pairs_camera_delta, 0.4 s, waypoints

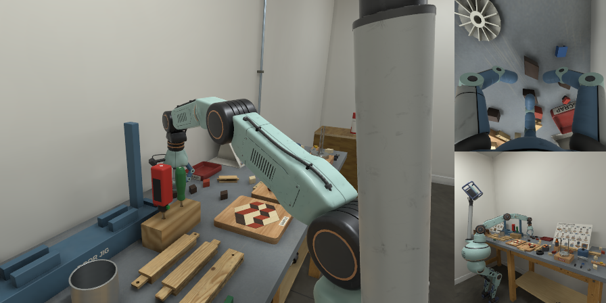R -192 127 1091, -6 93 37, -11 -38 92, 45, tips 0 -31 132, 26 15 132, -26 15 132. Base. Camera 487, 2 -96 -29

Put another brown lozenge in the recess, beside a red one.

position x=-10 y=+14 z=+3 rotation rx=-0.2 ry=-0.3 rz=+0.0 grip=+1 thumb thumb_x=+0 thumb_y=+0 thumb_z=+0 index index_x=+0 index_y=+0 index_z=+0 middle middle_x=+0 middle_y=+0 middle_z=+0 | base forward=+0 left=+0 turn_left=+0.0
